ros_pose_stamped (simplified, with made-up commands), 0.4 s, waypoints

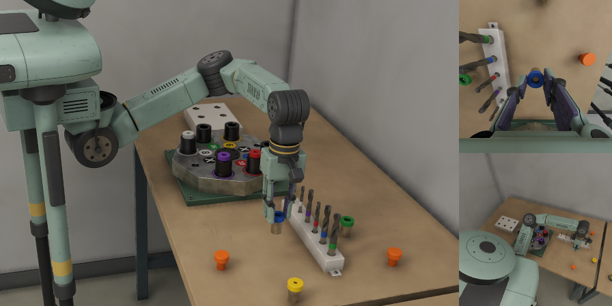R 529 -392 114, 1 -1 -100, -98 19 -1, 30. Base. Camera -100 -1281 787, 44 78 -44, 88 -46 5
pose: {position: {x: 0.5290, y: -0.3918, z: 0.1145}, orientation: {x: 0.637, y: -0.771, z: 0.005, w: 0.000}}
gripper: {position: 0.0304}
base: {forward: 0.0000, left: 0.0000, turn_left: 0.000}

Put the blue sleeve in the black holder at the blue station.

pose: {position: {x: 0.6024, y: -0.2553, z: 0.1584}, orientation: {x: 0.637, y: -0.771, z: 0.002, w: -0.001}}
gripper: {position: 0.0000}
